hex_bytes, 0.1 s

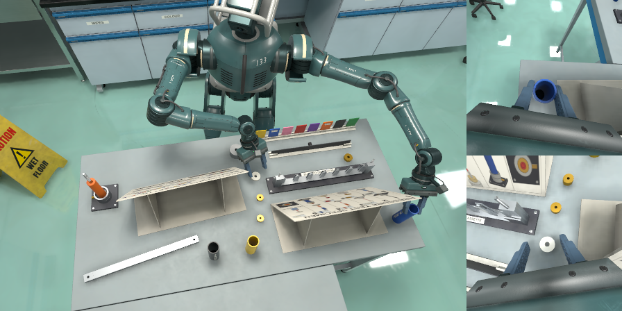R 128 1104 544, 27 87 -42, -83 0 -55, 60. L 681 1062 367, -2 78 -62, -100 0 3, 39. Base. Camera 1170, 3 88 48, 100 -3 0

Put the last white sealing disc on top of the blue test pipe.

7E67FE82E8008008007358217FD7B8800800800BCE800800800
